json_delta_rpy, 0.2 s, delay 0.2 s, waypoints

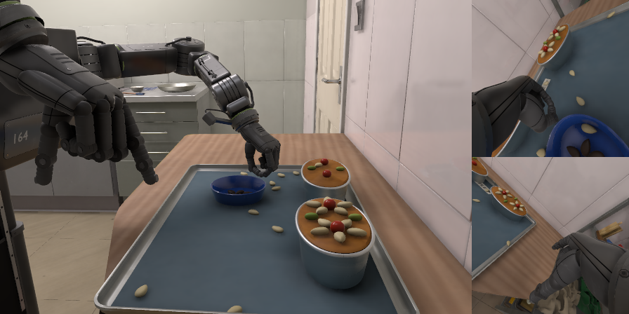R 418 -309 1166, 0 0 -100, 99 13 0, 61, tips 12 -11 103, 13 89 104, 5 36 62, -8 33 55, -18 33 50. L 504 171 1001, 0 0 -100, -87 49 0, 0, tips 14 -33 91, 16 -43 92, 6 -36 62, -9 -34 55, -18 -33 50. Base. Camera 607 -600 1273, -19 94 -28, 98 19 -2

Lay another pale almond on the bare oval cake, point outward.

{"right": {"position": {"x": 0.4, "y": -0.8, "z": -0.5}, "rotation": {"roll": 0.2, "pitch": 0.4, "yaw": 0.5}, "thumb": {"thumb_x": 0.0, "thumb_y": 0.5, "thumb_z": 0.4}, "index": {"index_x": 0.1, "index_y": -0.6, "index_z": 0.1}, "middle": {"middle_x": 0.0, "middle_y": 0.0, "middle_z": 0.1}, "little": {"little_x": 0.6, "little_y": 0.0, "little_z": -1.0}}, "left": {"position": {"x": 6.3, "y": 20.0, "z": 1.2}, "rotation": {"roll": 0.0, "pitch": 0.0, "yaw": -0.1}, "grip": 0.09, "thumb": {"thumb_x": -0.7, "thumb_y": 11.1, "thumb_z": 0.7}, "index": {"index_x": -1.7, "index_y": -13.8, "index_z": -0.9}, "middle": {"middle_x": 0.0, "middle_y": 0.0, "middle_z": -0.5}, "ring": {"ring_x": 0.0, "ring_y": -0.3, "ring_z": -0.1}, "little": {"little_x": 0.4, "little_y": -0.1, "little_z": -0.1}}, "base": {"forward": 0.3, "left": -0.1, "turn_left": 0.0}}
